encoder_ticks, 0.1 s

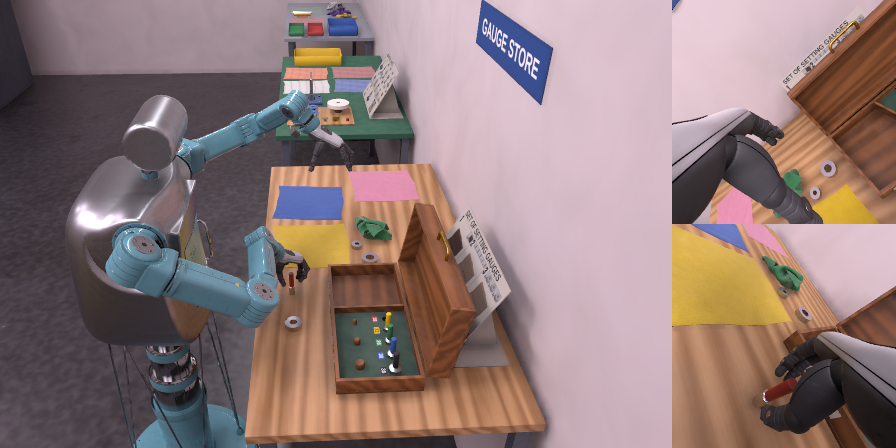R joints 60 -3 -91 93 21 -78 70, 375 146 56, 0 0 -100, 88 48 0, 40, tips 15 19 124, 24 74 125, 6 74 125. L joints 90 54 -55 108 68 -97 45, 507 276 383, 0 0 -100, -100 0 0, 96, tips 15 12 123, 21 -106 124, 4 -106 125. Torso joints 379. Base. Camera 416 -1245 1143, 6 84 -53, 100 -7 0
2728,2017,1010,3104,2291,1164,2839,40,15,19,124,24,74,125,6,74,125,3073,2659,1427,3274,2822,944,2564,96,15,12,123,21,-106,124,4,-106,125,379,0,0,2048

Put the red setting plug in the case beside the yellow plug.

2724,2018,1008,3101,2287,1168,2840,40,15,20,124,24,73,125,6,73,125,3073,2659,1427,3274,2822,944,2564,96,15,12,123,21,-106,124,4,-106,125,379,0,0,2048
